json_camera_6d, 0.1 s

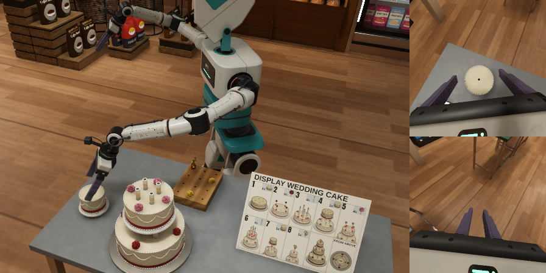R -571 -479 2032, -64 68 36, -17 -58 79, 30. L -456 193 1495, -51 75 42, -20 -58 79, 126. Base. Camera 1979, 4 -81 -59
{"right": {"position": [-0.571, -0.479, 2.032], "rotation": [-0.746, -0.451, -0.490, -0.169, -0.584, 0.794], "gripper": 0.030}, "left": {"position": [-0.456, 0.193, 1.495], "rotation": [-0.835, -0.321, -0.446, -0.197, -0.583, 0.788], "gripper": 0.126}, "base": [0.000, 0.000, 0.000]}

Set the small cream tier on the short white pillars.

{"right": {"position": [-0.570, -0.479, 2.032], "rotation": [-0.747, -0.451, -0.489, -0.169, -0.582, 0.795], "gripper": 0.030}, "left": {"position": [-0.464, 0.202, 1.500], "rotation": [-0.834, -0.341, -0.433, -0.175, -0.582, 0.794], "gripper": 0.126}, "base": [0.000, 0.000, 0.000]}
